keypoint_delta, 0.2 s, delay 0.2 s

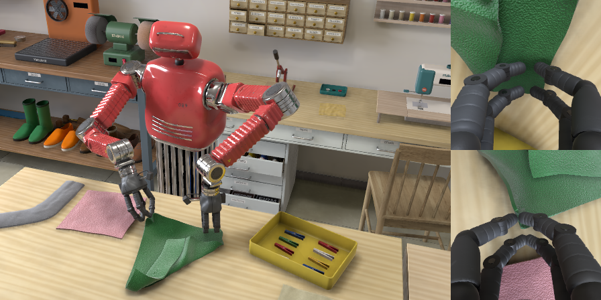R -254 1018 1350, 37 82 -44, -40 -29 -87, 0, tips 17 -18 145, 18 -1 144, -18 4 147, -18 -5 148. L -31 1039 1315, 0 100 0, -14 0 99, 9, tips 19 17 145, 18 -8 143, -18 -9 144, -18 14 144. Camera 1074, 1 49 87, 100 -2 0

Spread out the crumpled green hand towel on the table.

R514500502498498496501501504t501525487i500467474m500460469r500541468 L486473513495501531504501471t500511502i500480503m500481503r500515503
